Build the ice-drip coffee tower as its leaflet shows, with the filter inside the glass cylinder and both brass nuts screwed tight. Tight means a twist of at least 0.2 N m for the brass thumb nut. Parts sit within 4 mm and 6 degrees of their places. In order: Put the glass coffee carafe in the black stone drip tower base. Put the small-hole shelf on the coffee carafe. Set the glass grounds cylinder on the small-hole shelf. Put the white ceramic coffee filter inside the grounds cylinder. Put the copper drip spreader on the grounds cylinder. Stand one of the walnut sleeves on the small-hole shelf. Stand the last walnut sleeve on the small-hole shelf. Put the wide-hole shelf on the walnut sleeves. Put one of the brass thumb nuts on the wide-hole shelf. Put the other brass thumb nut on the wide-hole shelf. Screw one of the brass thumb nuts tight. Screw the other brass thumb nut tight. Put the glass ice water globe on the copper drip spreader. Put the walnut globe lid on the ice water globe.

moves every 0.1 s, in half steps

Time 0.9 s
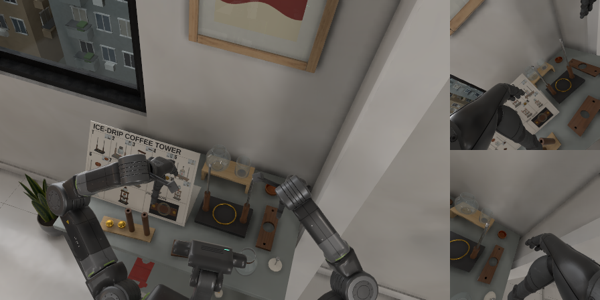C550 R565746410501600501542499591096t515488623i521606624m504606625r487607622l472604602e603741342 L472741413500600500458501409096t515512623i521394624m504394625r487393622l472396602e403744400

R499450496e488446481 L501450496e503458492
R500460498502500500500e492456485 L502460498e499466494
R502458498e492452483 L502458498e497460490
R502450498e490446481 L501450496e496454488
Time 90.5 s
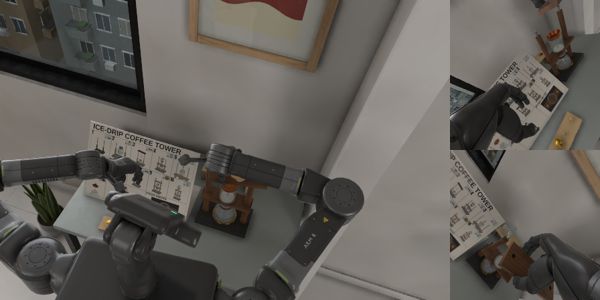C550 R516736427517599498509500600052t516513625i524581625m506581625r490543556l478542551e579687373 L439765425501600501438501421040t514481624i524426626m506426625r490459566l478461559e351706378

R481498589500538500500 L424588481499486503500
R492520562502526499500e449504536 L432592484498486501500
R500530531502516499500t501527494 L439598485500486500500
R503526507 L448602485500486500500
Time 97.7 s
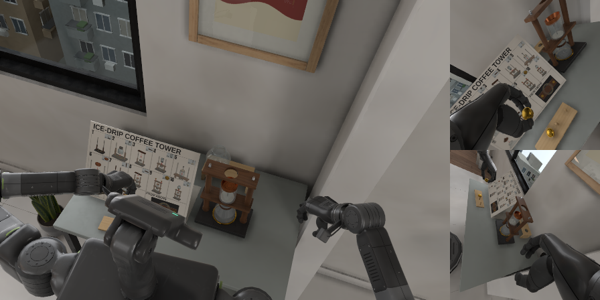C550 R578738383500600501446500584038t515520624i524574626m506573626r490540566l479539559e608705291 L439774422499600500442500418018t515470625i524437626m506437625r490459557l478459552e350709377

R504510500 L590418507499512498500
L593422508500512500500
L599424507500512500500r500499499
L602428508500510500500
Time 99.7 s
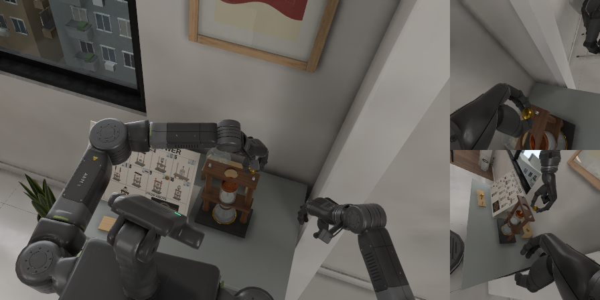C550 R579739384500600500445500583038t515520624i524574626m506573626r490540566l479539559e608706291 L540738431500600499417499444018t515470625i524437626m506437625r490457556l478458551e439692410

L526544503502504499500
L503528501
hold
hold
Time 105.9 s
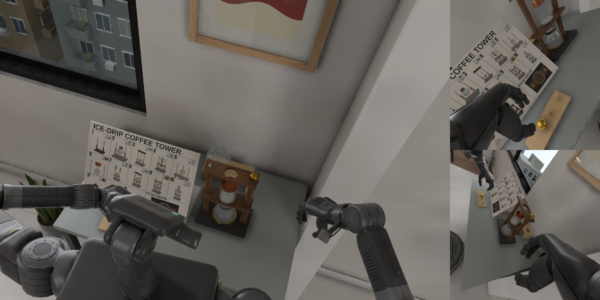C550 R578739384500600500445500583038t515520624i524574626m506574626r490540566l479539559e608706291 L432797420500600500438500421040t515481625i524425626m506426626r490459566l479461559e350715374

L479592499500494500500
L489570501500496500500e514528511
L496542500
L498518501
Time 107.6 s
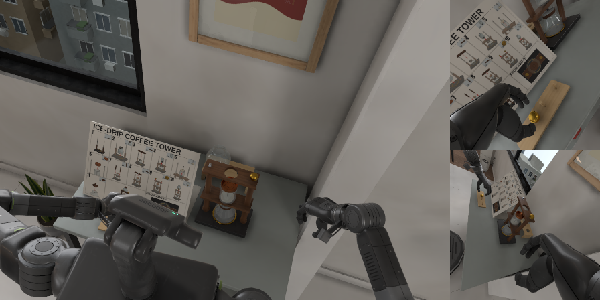C550 R578739384500600500444500583038t515520624i524574626m506573626r490540566l479539559e608706291 L430810420500600500440500420040t515481625i524425626m506426626r490459566l479461559e352721376

R453462503500472500500 L498530501t500495499m500502499r500500499
R434462505500464500500 L499530503t500497500m500502500r500501500
R418468511500458500500 L499528503
R412472516500456500500 L500524500501500502500t500499500i500504500m500502500
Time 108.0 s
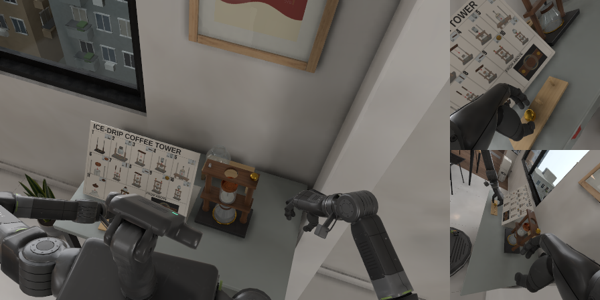C550 R569733384500600500430500572038t515520624i524574626m506573626r490540566l479539559e610703299 L430815420500600500440500420034t515477624i523428626m506428625r490460566l479461559e354725377

R410478526500456500500 L498514501t500495500i500506500m500505500
R413484536500456500500 Li500506500m500505500
R419488548500456500500 Lt500495500i500506500m500505500
R426494558500456500500e491470613 L500500500t500495500i500506500m500505500
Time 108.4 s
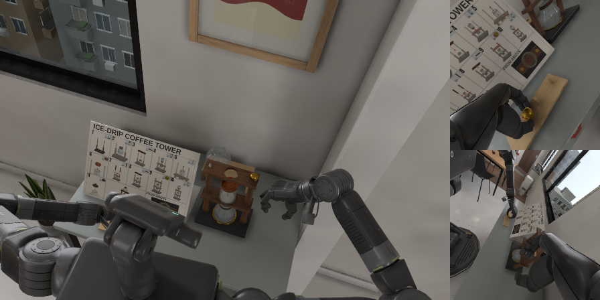C550 R551729389500600500411500546038t515520624i524574626m506574626r490540566l479539559e610699316 L430818420499600500440500420024t515473625i524435626m506433625r490460566l479461559e354726377

R438498570501456502500e482472618 Lt500501500i500506500m500505500
R449502578501456502500 Li500501500m500505500
R462506583501456502500 Lt500498499i500503499m500501500
R474510588500456500500 Lt501490498i499504498m500501499r500499499
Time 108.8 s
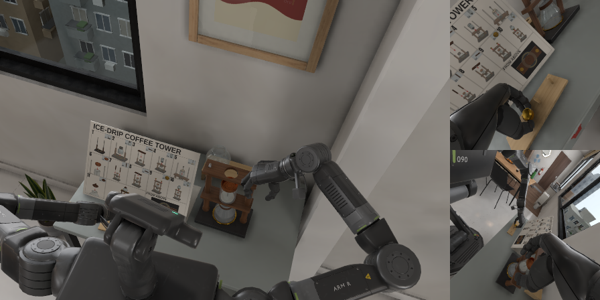C550 R540729403500600500402500518038t515520624i524574626m506574626r490540566l479539559e605695338 L430818420499600500440500420022t515474625i524437626m506438626r490460566l479461559e354726377

R487516588500456500500 Lt501486497i499507498m500503498r500500497l500500497
R497520590502458499500e449502600 L500494500t501488497i499506498l501500497
R507526588502458499500e443504594 L500476500500498500500r500500497
R514532584502458499500 L503450501500496500500r500500497l501499498
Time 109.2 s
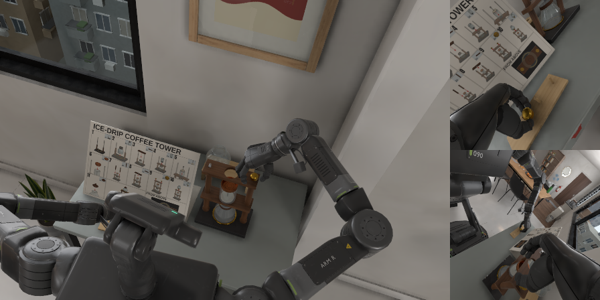C550 R539733420500600500400500491038t515520624i524574626m506574626r490540566l479539559e595695358 L430817420499600500440500420019t515472624i524437626m506437625r490460563l479461557e354725377

R517538567500460500500 L509418500500488500500t501490498r500500497l500500498
R515542548500466500500 L517396503500482500500
R510542526502478499500 L529382504500478500500t501488497i499508498m500505498r500500497l500500498
R507540510502488499500 L539380508500478500500t501486497l500499498e508468521
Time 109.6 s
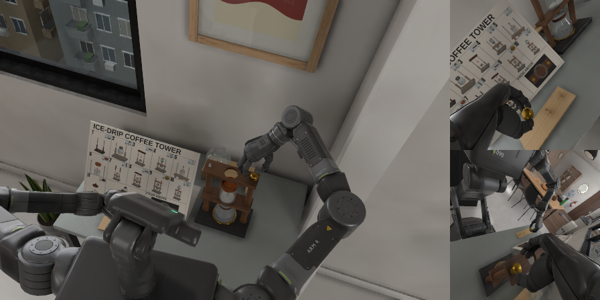C550 R541741431499600499405499468038t515520624i524574626m506574626r490540566l479539559e585699370 L432800421500600500449500414019t515472624i524438626m506437625r490460560l479460554e352719376

R504536500 L552384510500478500500t502486496r500499497l500499498e524472540
R504534498 L562388514500478500500l500499498e537476553
R502522499 L570396515500478500500e551480564
L575398517500476500500i498509498m500506498r500499499e566478572
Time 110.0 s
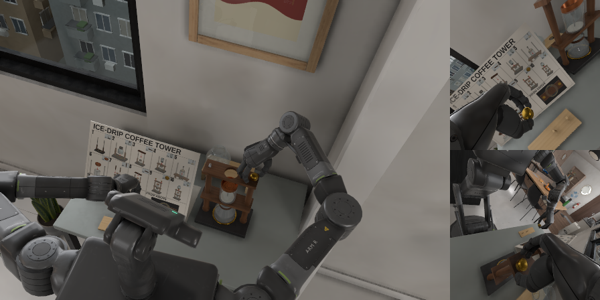C550 R541747431500600500406500467038t515520624i524574626m506574626r490540566l479539559e585702370 L443779424500600500462500408019t515471624i525437626m506437625r490459557l478459552e357715385

L580402519500476500500e582478578
L586406521500476500500e591472578
L590412521500478500500i498509497r499499499l500499499e601468575
L593416522500478500500e607464568
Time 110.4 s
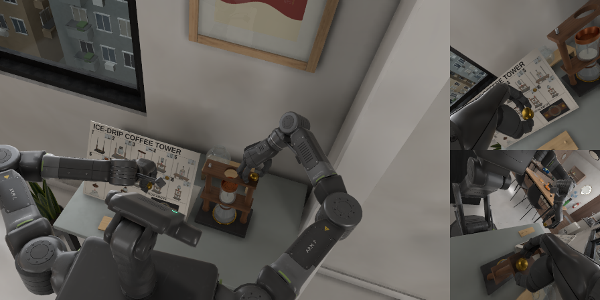C550 R541747432500600500406500467038t515520624i524574626m506574626r490540566l479539559e585702370 L458762429500600500476500403019t515471624i524438626m506437625r490459557l478459551e373710399

L595420523500478500500e614464560
L598424524500478500500e623464552
L601430524501476502500e626466543
L603434525501476502500e629466533
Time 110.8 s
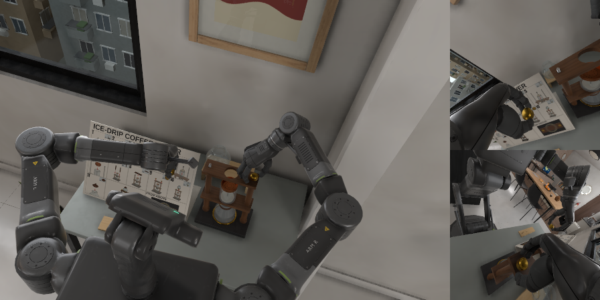C550 R541747432500600500406500467038t515520624i524574626m506574626r490540566l479539559e585702370 L476748434500600500491499400019t515472624i524438626m506437625r490458556l478458551e395703410

L606440526502478499500e632462520
L608450525502478499500
L608468525502478499500
L598492524502480499500
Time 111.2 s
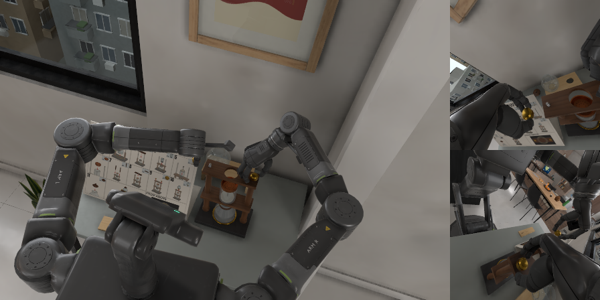C550 R542747431500600500406500467038t515520624i524574626m506574626r490540566l479539559e585702370 L497739440499600500506500400019t515472624i524438626m506437625r490458556l478458551e419697413

L568514516502486499500
L530528508502492499500
L504524503
Lt502490498i499507498m500503499r500499500
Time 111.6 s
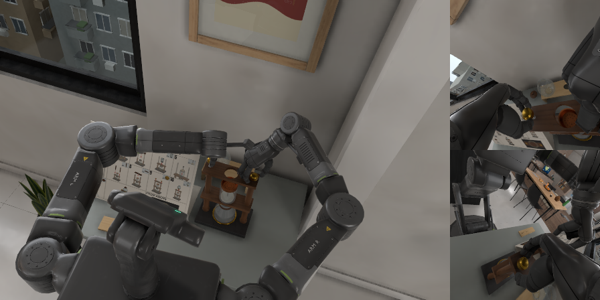C550 R542747431500600500406500467038t515520624i524574626m506574626r490540566l479539559e585702370 L506743442499600500513500401019t515472624i524438626m506437625r490458556l478458551e430699413

hold
hold
hold
hold
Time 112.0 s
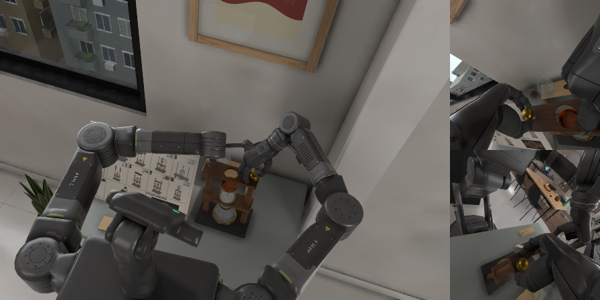C550 R541747431500600500406500467038t515520624i524574626m506574626r490540566l479539559e585702370 L506743443500600500512500401019t515472625i525438626m506437625r490457556l478458551e430700413

hold
L496496495
hold
L496496495
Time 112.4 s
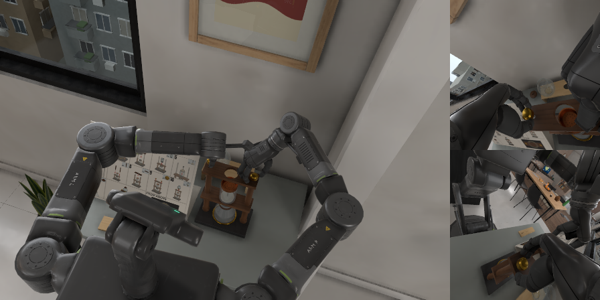C550 R542747431500600500406500467038t515520624i524574626m506574626r490540566l479539559e585702370 L506743442499600500512500401019t515472625i525438626m506437625r490457556l478458551e430700413

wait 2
Rt500505500i500494499m500495499 L497500499499500498500
L495504498499500494500
Rm500495500 L495508498
Rt500503500m500498500 L495510498500500496500
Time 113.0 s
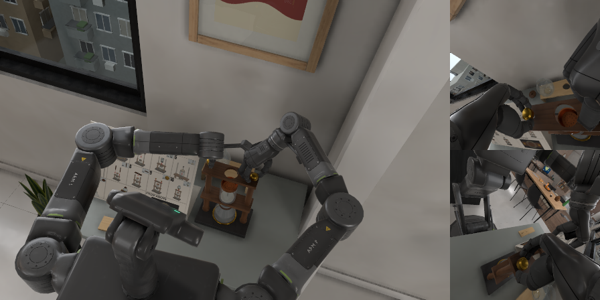C550 R542747431500600500406500467029t515525624i524568625m506569625r490540566l479539559e585702370 L505744442502600500513500401019t515472625i525438626m506437625r490457556l478458551e428701413

Rt500501500 L497510499
Rt500503499i500499500m500498499 L497512499
Rt500499500i500500501m500500501 L498510496
Rt500499500m500501500 L498508496
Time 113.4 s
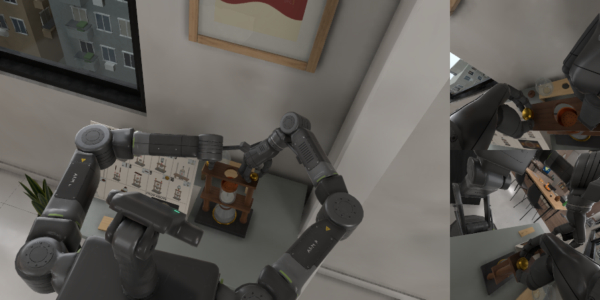C550 R542747432500600500406500467026t515526624i524567625m506567625r490540566l479539559e585702370 L506747442503600500512500401019t515472625i525438626m506437625r490457556l478458551e428702413

Rm500501500
hold
hold
Rt500504500i500493499m500496500 L499498498501514502500e494490501
R497498499500502500500 L499498498500534504500
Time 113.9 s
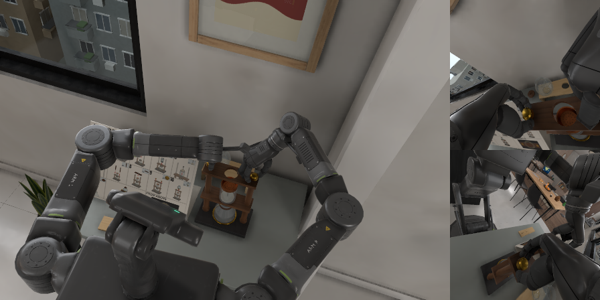C550 R542747431500600500406500467026t515526624i524567626m506568625r490540566l479539559e585702370 L506747442502600500511500401019t516472625i525438626m506437625r490457556l478458551e427702413

R496498497500514500500t500504500m500496500 L499498498500570504500
R496498497502534499500t500499500i499500500m500496500 L499500498499600503500
R498498496501568497500m500496500e544494450 L498500496500618500500e412516503
R499498498499596498500t501504500i499498500m500499500 L498500496502622499500t502488497i498508497m500504498
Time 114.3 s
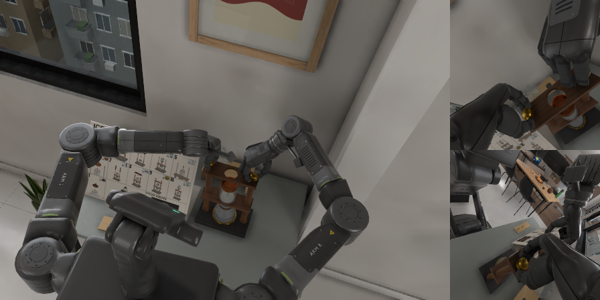C550 R541747431500600500402500480023t515526625i524564625m506563625r490540566l479539559e590702366 L506747442499600499465499406019t516472625i524438626m506437625r490457556l478458551e416703414

R501498497500608500500t501510498i500496499m500499499r500500499l500500499e555482422 L498498496502616499500t502486496m499505498e445508498
R499496498501604502500t501514497i500493498m499496498r500500497l500500497 L498498496499606498500i498509497
R499496498503600501500i499493498m499494497e534464437 L498498496499600498500
R497496499503594501500t502513497i499492498m499492497r500500497 L496498497499594498500
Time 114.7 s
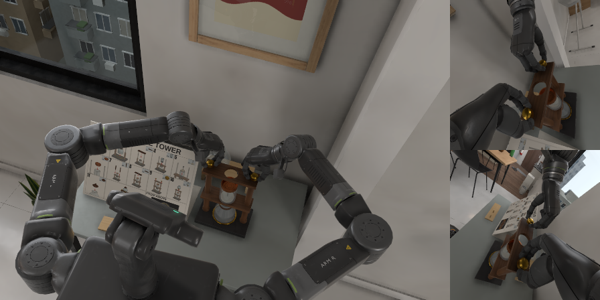C550 R542748431501600499410501544020t514528624i524563625m506564625r490540564l479540557e599698353 L506747442499600500412499453019t516471624i524437626m505437625r490457556l478458551e408705413

R497496499503590501500r500500497l501500498 L496498497502590499500
R497496499501590502500m500493498l501501498e504462480 L498500496500588500500
R496496497500590500500i498492498r500500497l500501498 L498498496500588500500e559510502
R496496497500588500500t502513497m500494498r500500497l500500498e495488507 L498498496500590500500
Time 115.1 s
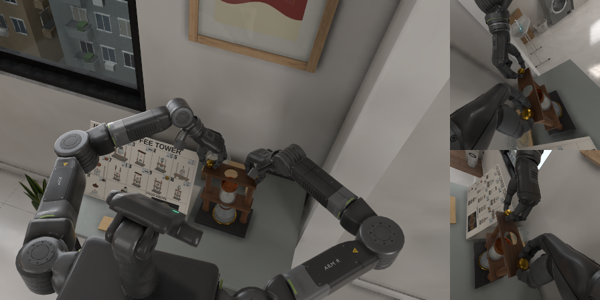C550 R542748431500600500456501590019t514528624i524563626m506563625r490540560l479540555e600690348 L506747442500600500401500516018t516471624i524437626m505438625r490457556l478458551e415710413

R496496497500594500500e492520524 L496498497502580499500t501493499i499505499m500503499
R499498498500606500500r500501498l500501498 L496498497500562500500t500499500i500499500m500499500
R499496498500604500500t502507499i499495499m500496499l500501499 L496498497500540500500t500501500
R497496499501584497500t500501500i500499500m500499500r500500501l500500501 L496498497500522500500t500501500i500498500m500498500
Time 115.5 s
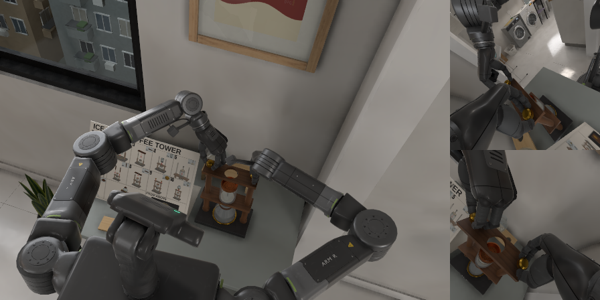C550 R542748431500600499509501600019t515529625i524563626m506563625r490540558l479541553e597692355 L506747442500600500415500553021t516473625i524436626m505437625r490457556l478458551e426709413

R496496497502546499500t499499500i500501500m500501500 L496500497502502499500t500501500i500498500m500498500
R496498497500504500500t499499500i500501500m500502500 L496498497500480500500t500502500i500497500m500497500
R498498496498462501500t500498499i500502499m500502499 L497498499500454500500t500503500m500497500
R497498499497424499500t501498500i500503500m500503500 L497498499500422500500t500502500i500497500r500500501l500500501e425494505
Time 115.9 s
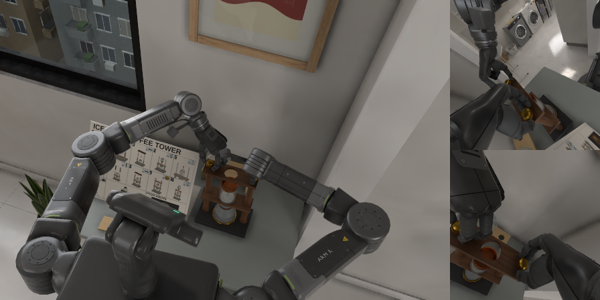C550 R542747431500600500528500596024t513526625i524565626m506565626r490540559l478540554e596692357 L506747442500600499412500547026t516475625i524433626m505433625r490457556l478458551e424710413

R499498498500402500500t500497500i500503500m500503500e529508450 L497498499500400500500t499500500r500501502l500502503
R497496499502398499500t501499500i500503500r500500501l500500501 L496496497502398499500m501499500r500502506l501503504
R499496498503402501500t501500500r500500502l501499502 L496496497501404497500r500501504l501501503
R497496499501406502500t501501500l501498503 L499496498501408497500i500500499l501502503
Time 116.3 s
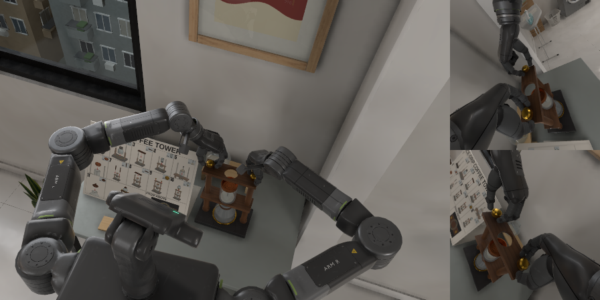C550 R541747431501600499467501594029t514524625i524568626m506568626r490540560l479540555e601694349 L506747442499600500401499487028t515475625i524431626m506432625r490459561l478460554e410705413

R498498501501408502500r500500502 L499498498499408498500r500500502l501501505e486474498
R498498501501410502500r500500502l500500502e494542521 L499498498499410498500e504498500
R497498499500404500500i500499500r500500502l500500502e484562536 L497498499500404500500r500500502
R498498496500394500500r500500502 L497498499500394500500r500500502
